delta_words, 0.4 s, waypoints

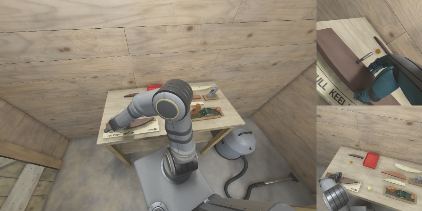R -203 606 341, 4 100 0, -16 1 99, 51, tips 13 7 105, 18 70 106, 3 71 105. Base. Camera 1554, 0 77 63, 100 0 0

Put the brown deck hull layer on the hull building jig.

R down 24 tipaway 0 close 15t501520498i500488499m500493499
